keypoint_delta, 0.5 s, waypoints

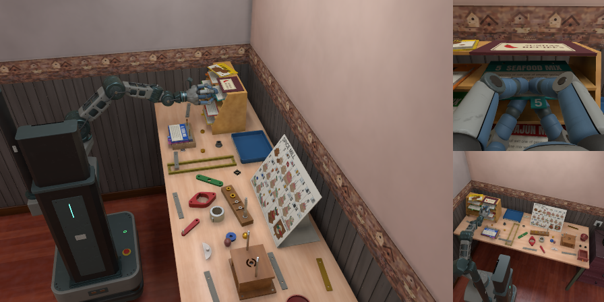R -52 983 1799, 97 -1 23, 17 70 -69, 9, tips 0 -12 157, 13 0 157, 0 15 157, -15 0 157. Base. Camera 1184, 1 61 79, 100 -1 0

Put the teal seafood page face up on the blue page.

R482493496502508494498496506t500529479i461500467m500458467r541500467 B500500500
